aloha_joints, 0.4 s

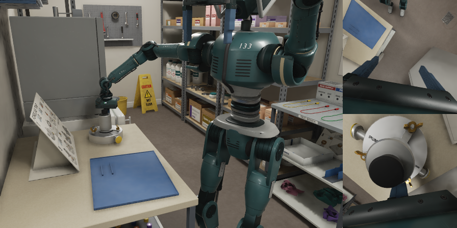R joints 76 90 -114 69 -75 55 -70, 280 -670 84, 0 -1 -100, 70 -71 1, 0. L joints 139 18 -128 55 -43 104 -153, 520 190 564, 0 0 -100, 0 100 0, 110. Torso joints 494. Base. Camera 1070 622 594, -67 -67 -31, -71 71 0
[2.424, 0.308, -2.228, 0.954, -0.748, 1.807, -2.672, 1.00, 1.333, 1.578, -1.985, 1.203, -1.312, 0.961, -1.228, 0.00, 0.494, 0.000, 0.000, 0.000]

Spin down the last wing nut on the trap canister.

[2.426, 0.310, -2.227, 0.958, -0.748, 1.806, -2.669, 1.00, 1.262, 1.434, -1.972, 0.891, -1.111, 1.000, -1.448, 0.00, 0.494, 0.000, 0.000, 0.001]
